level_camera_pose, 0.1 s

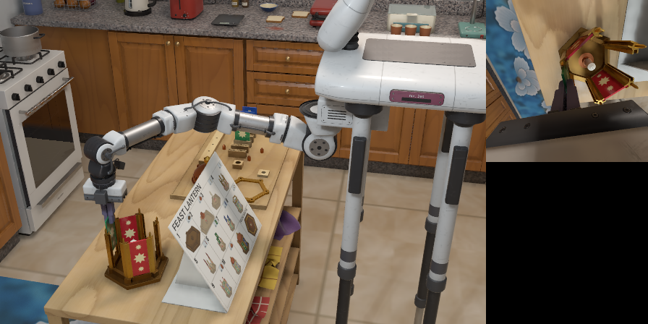R -401 1000 1454, 0 100 1, 99 0 -14, 3. Base. Camera 1181, -1 49 87, 100 2 0
R400750614500600501599500486003 B500500500

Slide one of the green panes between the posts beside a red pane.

R400758614500600501599501486000
